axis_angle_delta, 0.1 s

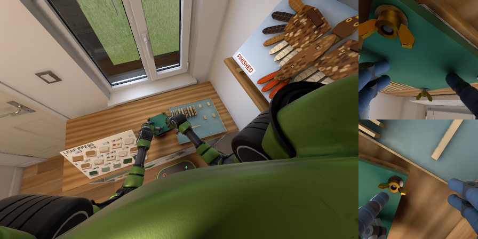R 425 -88 889, -3 -2 -100, -84 -53 4, 78, tips 0 -48 146, 12 47 147, -12 47 147. L 503 22 869, 34 -54 -77, 80 60 -7, 73, tips 0 46 145, 12 -45 146, -12 -45 147. Base. Head -20 64. Camera 85 -21 1771, 41 -14 -90, -34 -94 0

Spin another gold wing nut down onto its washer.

right position: 0.5 -0.3 -0.8; rotation: 0.94 0.33 0.04 0.2; thumb: 0.0 0.1 0.0; index: 0.0 0.0 0.0; middle: 0.0 0.0 0.0
left position: -0.3 0.1 -1.6; rotation: 0.38 0.92 -0.07 1.4; gripper: 7.9; thumb: 0.0 0.6 0.0; index: 0.0 -0.1 0.1; middle: 0.0 0.0 0.0
base: 0.0 0.0 0.0
head: 0.1 0.0
